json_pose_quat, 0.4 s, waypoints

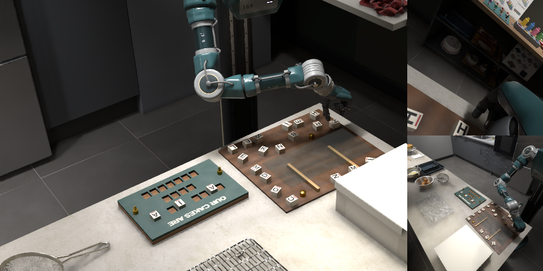R 352 187 59, 1 0 -100, -20 98 0, 25, tips 15 19 125, 15 74 126, 6 43 74, -10 40 66, -22 40 59. Base. Camera 1990 -693 1268, -80 21 -57, 30 95 -7
{"arm": {"position": [0.352, 0.187, 0.059], "rotation": [0.005, -0.101, 0.995, 0.001], "gripper": 0.025, "thumb": [0.015, 0.019, 0.125], "index": [0.015, 0.074, 0.126], "middle": [0.006, 0.043, 0.074], "ring": [-0.010, 0.040, 0.066], "little": [-0.022, 0.040, 0.059]}, "base": [0.000, 0.000, 0.000]}

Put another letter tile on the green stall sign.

{"arm": {"position": [0.348, 0.188, 0.034], "middle": [0.006, 0.043, 0.073], "ring": [-0.010, 0.041, 0.066], "little": [-0.021, 0.040, 0.059]}}
